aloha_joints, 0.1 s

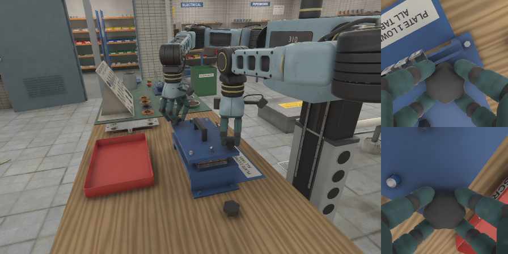R joints 97 35 -101 100 -86 82 -147, 469 -109 992, 0 0 -100, 85 52 0, 18, tips 20 -17 129, 19 17 130, -19 17 130, -19 -18 130. L joints 93 44 -97 128 -91 85 147, 350 107 992, -1 0 -100, 46 89 0, 17, tips 20 17 129, 19 -17 130, -19 -17 130, -19 18 130. Torso joints 743. Base. Camera 603 631 1291, -23 -88 -41, -96 26 -3
[1.628, 0.767, -1.689, 2.234, -1.583, 1.484, 2.561, 0.16, 0.020, 0.017, 0.129, 0.019, -0.017, 0.130, -0.019, -0.017, 0.130, -0.019, 0.018, 0.130, 1.686, 0.604, -1.760, 1.749, -1.505, 1.430, -2.560, 0.16, 0.020, -0.017, 0.129, 0.019, 0.017, 0.130, -0.019, 0.017, 0.130, -0.019, -0.018, 0.130, 0.743, 0.000, 0.000, 0.000]

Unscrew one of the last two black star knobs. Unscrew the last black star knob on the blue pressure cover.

[1.628, 0.773, -1.685, 2.235, -1.580, 1.485, 2.880, 0.13, 0.020, 0.017, 0.129, 0.019, -0.019, 0.130, -0.019, -0.019, 0.130, -0.019, 0.019, 0.130, 1.679, 0.604, -1.749, 1.750, -1.508, 1.437, -2.883, 0.14, 0.020, -0.017, 0.129, 0.019, 0.019, 0.130, -0.019, 0.019, 0.130, -0.019, -0.018, 0.130, 0.744, 0.000, 0.000, 0.000]
